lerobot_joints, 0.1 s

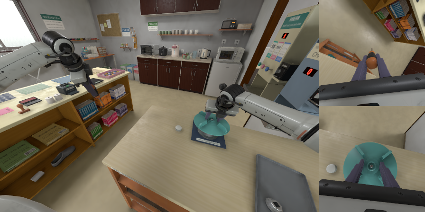R joints 87 11 -88 56 -114 67 46, 714 -72 124, 50 4 -86, 7 -100 0, 53. L joints 110 79 -88 93 -106 92 146, 500 560 279, 39 27 -88, 60 65 47, 28. Torso joints 364. Base. Camera 152 34 532, 77 32 -56, 38 -92 0
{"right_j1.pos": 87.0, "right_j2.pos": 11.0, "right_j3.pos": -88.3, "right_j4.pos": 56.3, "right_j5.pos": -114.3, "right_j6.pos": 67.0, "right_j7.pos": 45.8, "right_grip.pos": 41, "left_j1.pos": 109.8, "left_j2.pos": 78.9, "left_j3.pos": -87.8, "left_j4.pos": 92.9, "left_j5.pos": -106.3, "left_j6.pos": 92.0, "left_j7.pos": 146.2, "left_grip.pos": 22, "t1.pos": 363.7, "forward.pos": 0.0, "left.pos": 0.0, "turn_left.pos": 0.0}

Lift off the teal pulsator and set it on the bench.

{"right_j1.pos": 87.5, "right_j2.pos": 15.0, "right_j3.pos": -88.5, "right_j4.pos": 65.0, "right_j5.pos": -115.0, "right_j6.pos": 68.2, "right_j7.pos": 48.6, "right_grip.pos": 34, "left_j1.pos": 109.8, "left_j2.pos": 79.0, "left_j3.pos": -87.7, "left_j4.pos": 93.0, "left_j5.pos": -106.4, "left_j6.pos": 92.0, "left_j7.pos": 146.3, "left_grip.pos": 14, "t1.pos": 363.7, "forward.pos": 0.0, "left.pos": 0.0, "turn_left.pos": 0.0}
